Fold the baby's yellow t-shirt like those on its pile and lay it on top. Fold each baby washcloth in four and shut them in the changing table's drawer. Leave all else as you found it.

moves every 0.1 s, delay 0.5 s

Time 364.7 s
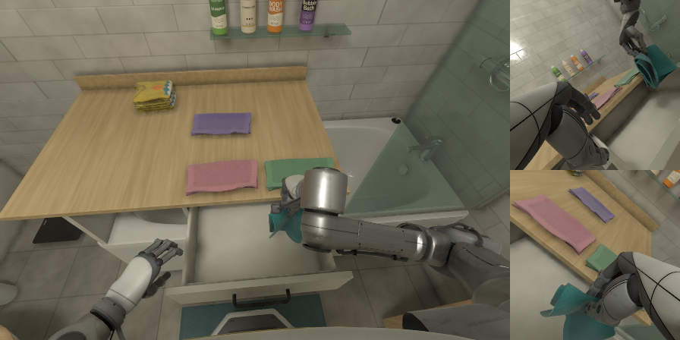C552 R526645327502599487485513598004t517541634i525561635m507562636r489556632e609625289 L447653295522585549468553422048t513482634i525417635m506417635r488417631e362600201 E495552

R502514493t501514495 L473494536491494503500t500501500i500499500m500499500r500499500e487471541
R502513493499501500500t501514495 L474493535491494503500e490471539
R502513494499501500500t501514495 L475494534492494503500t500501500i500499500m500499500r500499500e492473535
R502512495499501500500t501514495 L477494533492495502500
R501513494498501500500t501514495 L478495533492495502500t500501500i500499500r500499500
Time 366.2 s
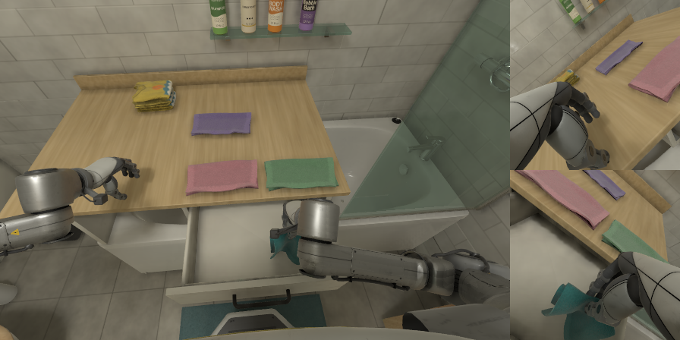C552 R527663317502598480490520598004t517541634i525561635m507562636r489556632e612630276 L406644348503599514489514402054t513484634i525414635m506413635r488413631e349570251 E495552

Rt501514495
Rt501514495 L501501499
R501501500t501514495 L502500499
R502501500t501514495
Rt501514495
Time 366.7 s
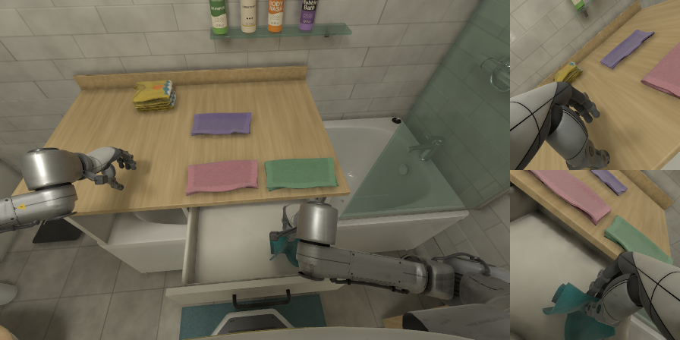C552 R527666316502598479491521597004t517541634i525561635m507562636r489555632e612631275 L402644354501600508492509401055t513485634i525413635m506413635r488413631e350568257 E495552

Rt501514495
Rt501514495
Rt501514495
Rt501514495
Rt501514495
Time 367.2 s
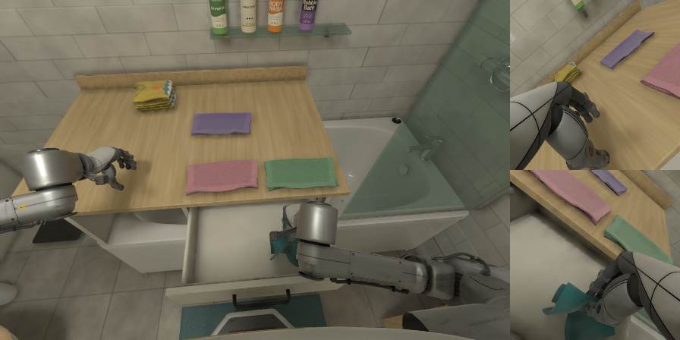C552 R528666317502598480491521597004t517541634i525561635m507562636r489556632e612631275 L402644354501600509492509401055t513485634i525413635m506413635r488413631e350569257 E495552

Rt501514495
Rt501514495
Rt501514495
Rt501514495
Rt501514495
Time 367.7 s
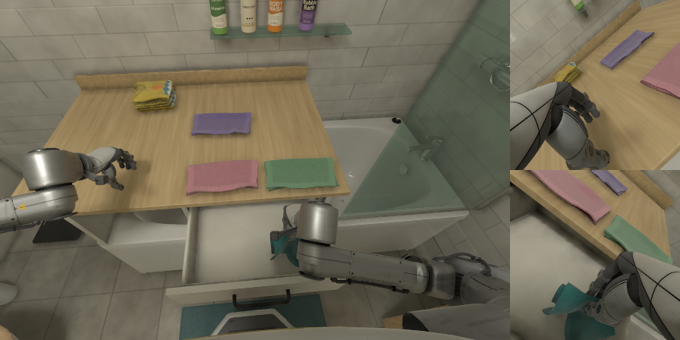C552 R528666317502598480491521597004t517541634i525561635m507562636r489556632e612631275 L402644354501600509492509401055t513485634i525413635m506413635r488413631e350569257 E495552

Rt501514495
Rt501514495
Rt501514495
R501505495t501514495
R501511490499500500500t501514495
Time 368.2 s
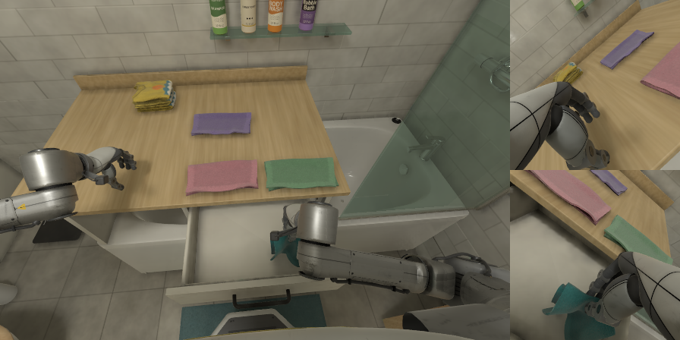C552 R528666317502598480491521597004t517541634i525561635m507562636r489556632e612631275 L402644354501600509492509401055t513485634i525413635m506413635r488413631e350569257 E495552

R502516489t501514495
R502517491t501514495
R502517494499500500500t501514495e502500497
R501518497t501514495e501500499
R501519503499500500500t501514495e499499502
R500519509499500500500t501514495
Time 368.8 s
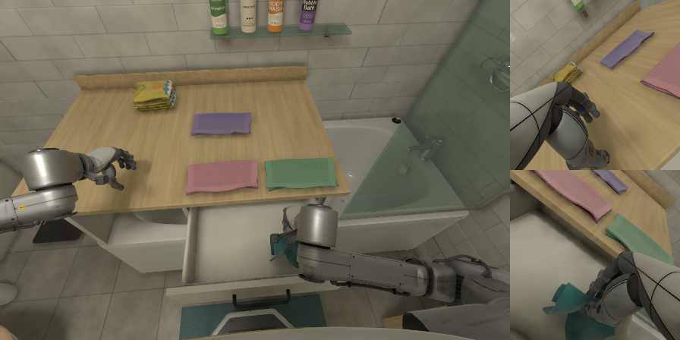C552 R528668315502598479491521597004t517541634i525561635m507562636r489556632e612631273 L403644354501600509492509401055t513485634i525413635m506413635r488413631e350569257 E495552

R499517514t501514495
R499516517t501514495
R499515518t501514495
R499515519t501514495
R500515518503500501500t501514495
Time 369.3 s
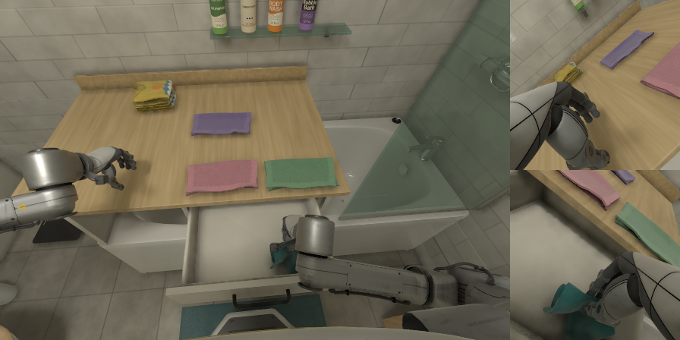C552 R528676313503597477491523597004t517541634i525561635m507562636r489555632e613632270 L402644354501600509492509401055t513485634i525413635m506413635r488413631e350569257 E495552

R500516517505500501500t501514495
R500517514506500501500t501514495
R499518513506501500500t501514495e496501503
R500518512506501500500t501514495e497501502
R500516511506500501500t501514495
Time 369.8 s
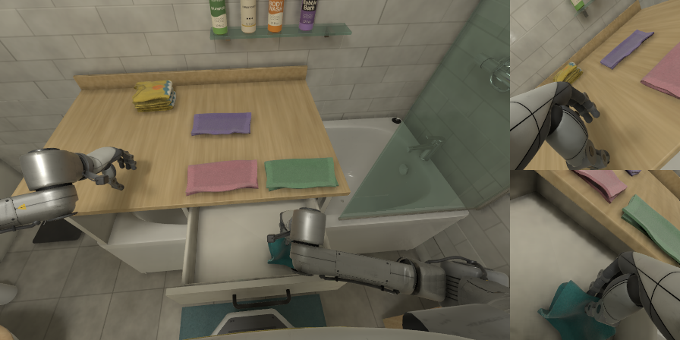C552 R527684322503597476491524597004t517541634i525561635m507562636r489555632e610632274 L403644354501600509492509401055t513485634i525413635m506413635r488413631e350569257 E495552

R500515508506500501500t501514495
R500514506507500501500t501514495
R500513504507500501500t501514496
R500512503506500501500t501513496
R501508502t501513496
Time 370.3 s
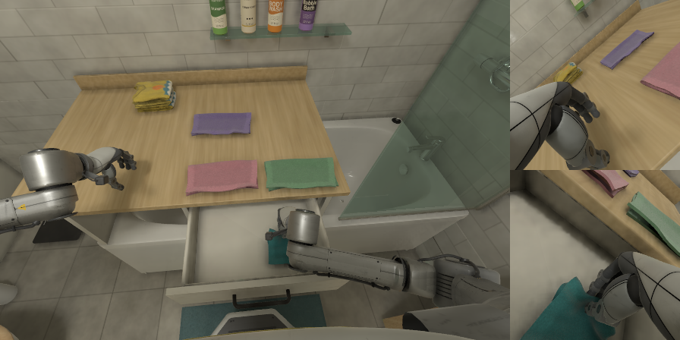C552 R526693330502599485491515598004t517541634i525561635m507562636r489555632e608633274 L402644354501600509492509401055t513485634i525413635m506413635r488413631e350569257 E495552

Rt501513495m500494497
Rt501513495
Rt501513496
Rt501513496
R501502500502500500500t501510497i499493498m499495498r500501500
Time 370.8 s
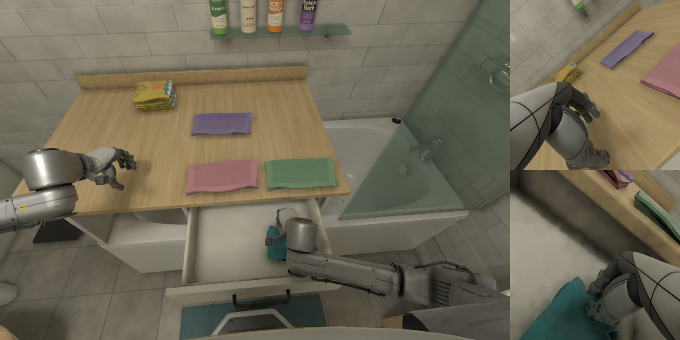C552 R526699334501600495491505599004t517542634i525561636m507563636r489555632e606635271 L403644354501600509492509401055t513485634i525413635m506413635r488413631e350569257 E495552

R501501501503500500500t500503499i500497499m499498499r500505500
R501501501504500501500t499495500i500503499m500502499r500508499
R501501502504500501500t500497500i500500499m500499499r500506500
R501501502504500500500t499495500i500504499m500503499r500506500
R501500502505500500500i500502500m500502499
R501500502505500501500t499493501i500505501m500506500r500506500
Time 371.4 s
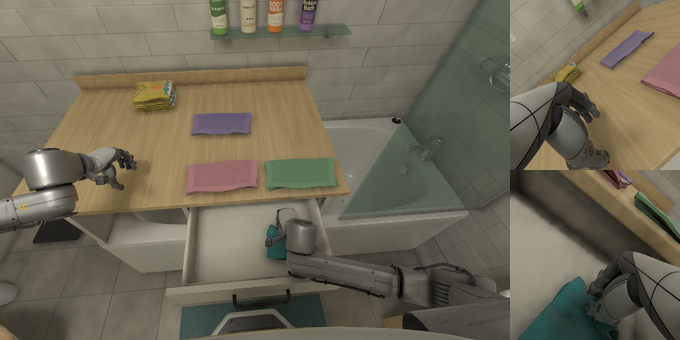C552 R526700335501600498491502600004t517542634i525562636m507563636r489556632e606636271 L403644354501600509492509401055t513485634i525413635m506413635r488413631e350569257 E495552

R501500502504500501500i500502500m500502500r500503500
R501500502504501500500t499492500i500505500m500504500r500505500
R501501501504501500500t499496500i500501500m500501500r500501500
R501501501504500501500t499494499i500504500m500504500r500504500
R501500501505500501500t499495500m500502500r500502500
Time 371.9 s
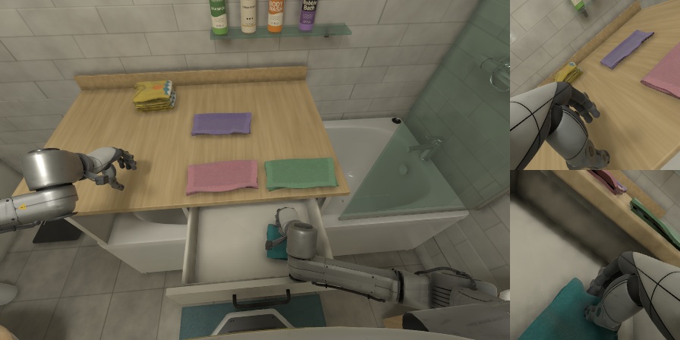C552 R526699336500600505490495599014t516535634i525565635m506566635r489565631e606636269 L403644354501600509492509401055t513485634i525413635m506413635r488413631e350569257 E495552

R501500501505500500500t499492500i500506500m500505500r500506500
R501500501504500500500t499495500i500503500m500503500r500503500
R501500503505500501500t499492500i500505500m500506500r500505500
R501499504506500501500t499495500i500503500m500503500e502499501
R500497506509500501500t499493500i500506500m500505500r500505500
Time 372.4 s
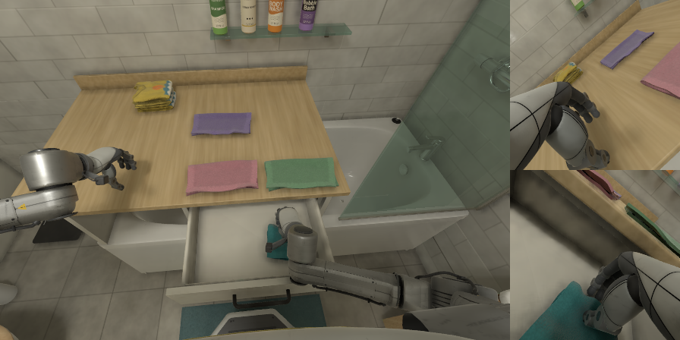C552 R526699337499599512491488599026t515528634i525570635m507571635r489571631e606637267 L403644354501600509492509401055t513485634i525413635m506413635r488413631e350569257 E495552

R501494508511500501500i500503500
R501502500500500500500i500503500m500504500r500504500
R501502500t500502500i500502500r500502500 L502501502
Rt501504500
hold
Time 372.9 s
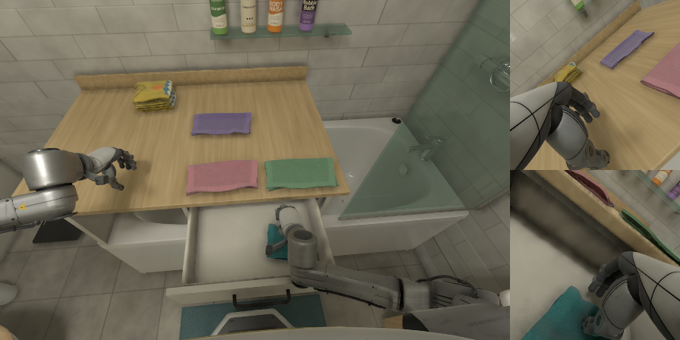C552 R525697340498598521491479597041t513519634i525577635m507577635r489578631e606637265 L403644354501600509492509401055t513485634i525413635m506413635r488413631e350569257 E495552

hold
R501501500
R501498500
R500494500
R500491500
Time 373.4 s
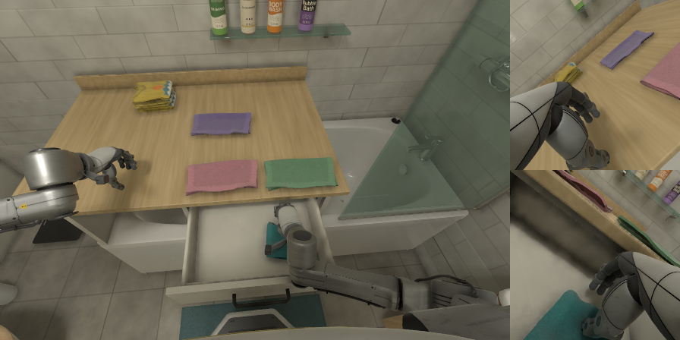C552 R524696341497597523491477597046t513519634i525581635m507581635r489582631e606638266 L402644355501600509492509401055t513485634i525413635m506413635r488413631e350569258 E495552

R500493499
R501498498
hold
hold
hold
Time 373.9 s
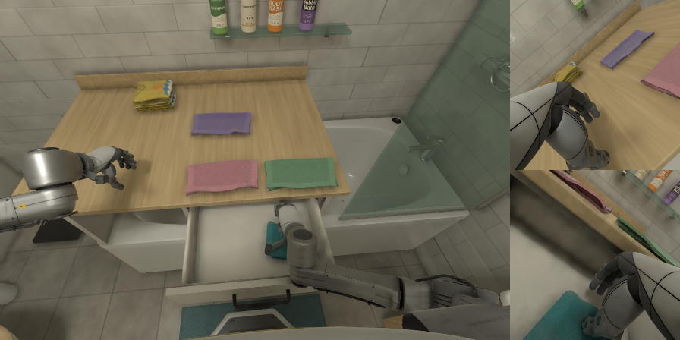C552 R524694340497597523491477597045t514520634i525581635m507582635r489582631e606637265 L402644354501600509492509401055t513485634i525413635m506413635r488413631e350569257 E495552

R501500497r500501500
R502498488501500500500
R503495478
R502488475500499500500
R500480478499498500500e510495495
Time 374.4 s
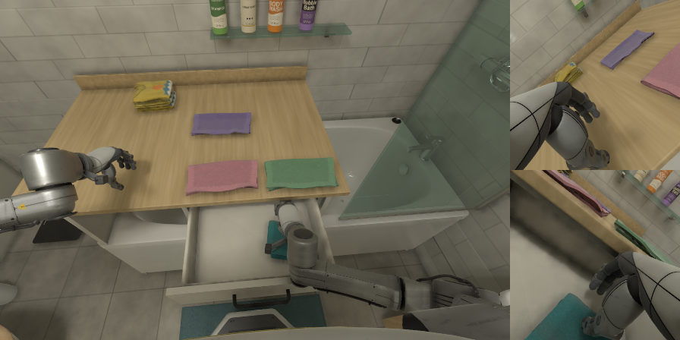C552 R524693340498597523491477597045t514520634i525581635m507582635r489582631e606637265 L402644354501600509492509401055t513485634i525413635m506413635r488413631e350569257 E495552

R498471483498497500500e509494503
R495464487498496499500t500499500i500501500m500501500e507494508
R492460492497493499500e505493516
R490460497496490499500r500501500e505490526
R487458502496487499500e504487535
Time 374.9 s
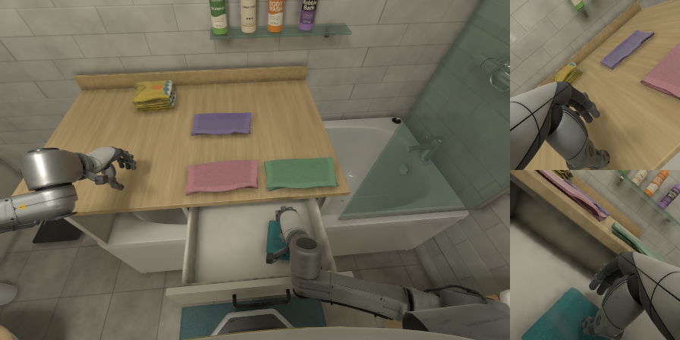C552 R525689332497597523490477597045t514520634i525581635m507582635r489583631e608637260 L402644354501600509492509401055t513485634i525413635m506413635r488413631e350569257 E495552

R485457506496485498500t500499500i500501500m500501500r500501500e501484542
R483460509495484498500r500501500e498482546
R482466510495484499500t500498500i500502500m500501500r500501500e497480547
R481476511496484499500m500501500
R482485513497483499500m500501500r500501500
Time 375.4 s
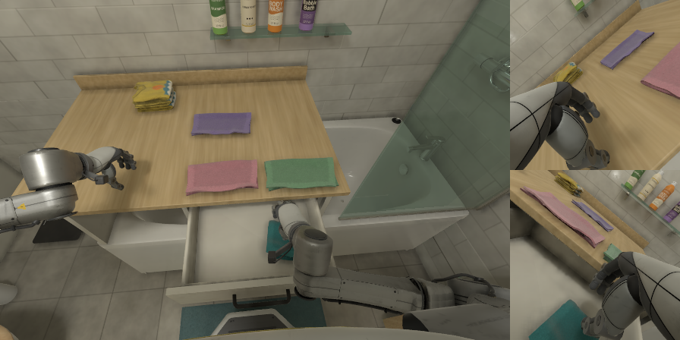C552 R521670328496598518478482596047t513519634i525582635m507582635r489583631e612634265 L402644354501600509492509401055t513485634i525413635m506413635r488413631e350569257 E495552

R481491516497483498500
R480494518498483498500t500499500i500501500m500501500r500501500
R478495521498483499500r500501500
R478495523498482499500m500501500r500501500
R478495525499482499500r500501500
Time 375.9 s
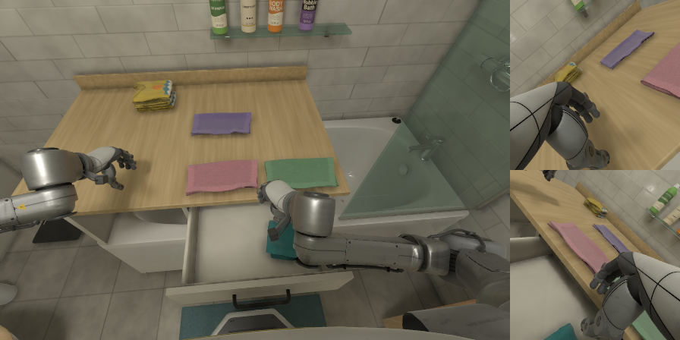C552 R511652332495599510452489587050t513518634i525584635m507584635r489584631e612625286 L402644354501600509492509401055t513485634i525413635m506413635r488413631e350568257 E495552

R478496526499482499500t500499500i500501500m500501500r500501500
R478497526499483499500
R478498526498483499500t500498500i500501500m500501500r500501500
R479499524498483499500
R481499522499484500500e481469529
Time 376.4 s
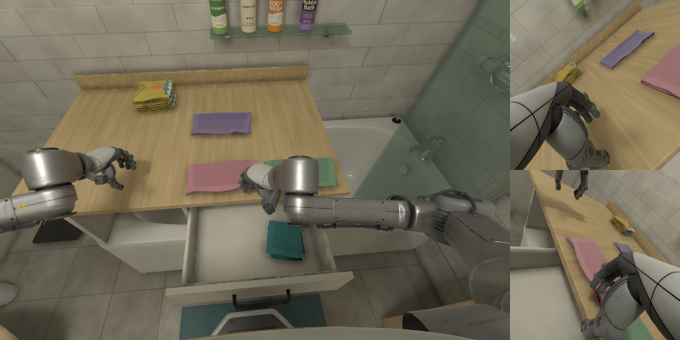C552 R500649342497600504427495568052t513517634i525585635m507585635r489585631e607614304 L402643354501600509492509401055t513485634i525413635m506413635r488413631e350568256 E495552

R482500520499484500500e481471525
R484501518499484500500
R485504516500485500500
R486507514500486500500
R487509513500486500500
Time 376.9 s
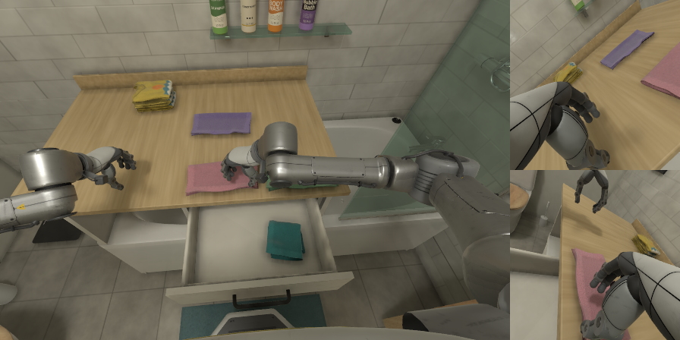C552 R489648355500600501409499542055t513515634i525586635m507586635r489587631e598601320 L402643354501600509492509401055t513485634i525413635m506413635r488413631e350568256 E495552

R487510512501487501500
R489511511501487501500
R490512509500488500500
R491511509500489500500
R492511508500490500500
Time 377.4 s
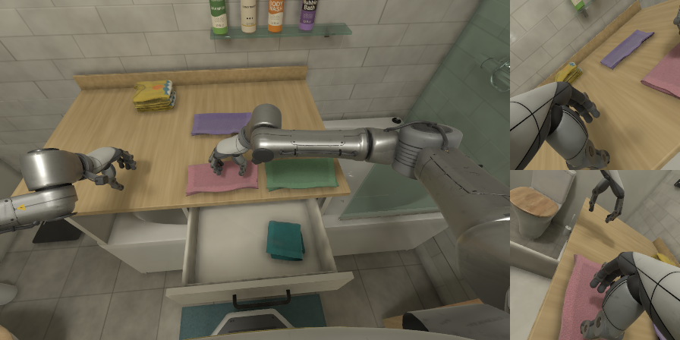C552 R480650363500600499401500517055t513515634i525586635m507586635r489587631e588590330 L403644354501600509492509401055t513485634i525413635m506413635r488413631e350569256 E495552

R495507504
hold
R501500499501500500500
hold
Rt500499500i500502500m500502500r500502500
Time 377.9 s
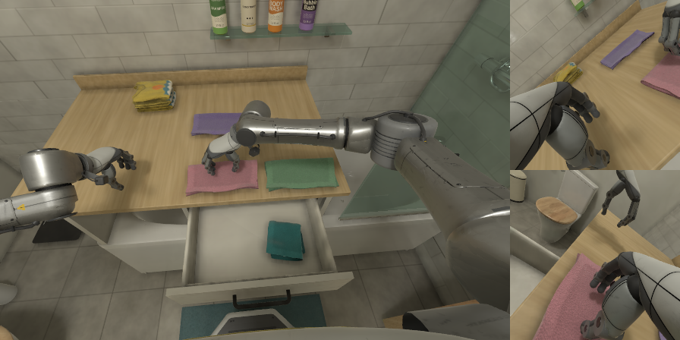C552 R474655369500600499400500495055t513515634i525586635m507586635r489587631e577588334 L403644354501600509492509401055t513485634i525413635m506413635r488413631e350568256 E495552

R501504500
R501507500
R501510499t500498500i500502500m500502500r500502500
R500510498m500501500r500501500
R500510498t500497500i500503500m500502500r500503500
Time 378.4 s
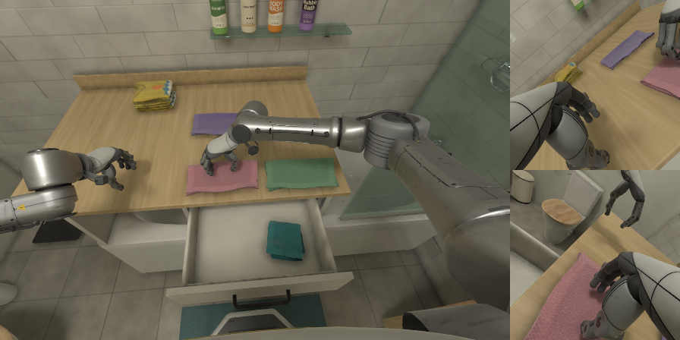C552 R473656370500600500400500491055t513515634i525586635m507586635r489587631e574588334 L403644354501600509492509401055t513485634i525413635m506413635r488413631e350568256 E495552

R501509499500501500500r500502500
R501506499
hold
Ri499500500m499502500
hold
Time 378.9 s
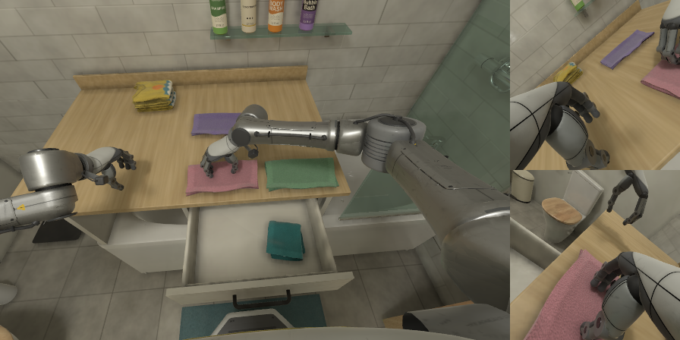C552 R473660370500600500400500491060t512513634i525589635m507589635r489589631e573590334 L403644354501600509492509401055t513485634i525413635m506413635r488413631e350568256 E495552

Rt500502501i500498501m500499501r500498500
Rt500505500i500497500r500495500
Rt501509500i500495500m500498500r500494500
Rt501513499i499493500m500497500r500495500
Rt501513499i500492500m500496500r500496500
Rt500510499i500493500m500495500r500496500
Rt500506499i500494499m500495499r500495500
